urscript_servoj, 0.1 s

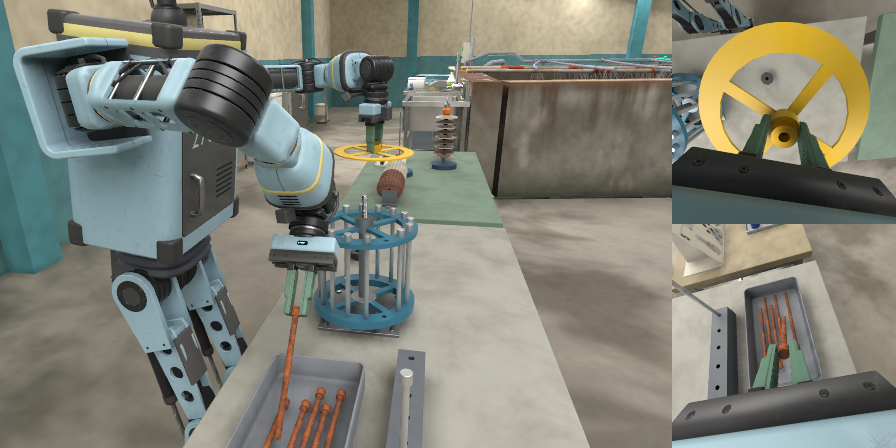R joints 104 30 -132 115 75 -94 -3, 352 -299 177, 1 -66 -75, -100 -1 0, 15. L joints 94 68 -81 112 91 -96 25, 394 361 325, -1 0 -100, 33 95 0, 37. Torso joints 516. Base. Camera 560 -950 571, -20 92 -34, 98 20 -1
servoj([1.8228, 0.5255, -2.2993, 1.9995, 1.3095, -1.6486, -0.0582]) # right
rq_move(220) # right
servoj([1.6399, 1.1946, -1.4139, 1.9630, 1.5928, -1.6814, 0.4364]) # left
rq_move(170) # left
set_torso([0.516])
set_base([0.000, 0.000, 0.0000])

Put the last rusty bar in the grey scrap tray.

servoj([1.7291, 0.5582, -2.2685, 1.9536, 1.2311, -1.6026, -0.0807]) # right
rq_move(230) # right
servoj([1.6427, 1.1926, -1.4122, 1.9636, 1.5948, -1.6854, 0.4390]) # left
rq_move(191) # left
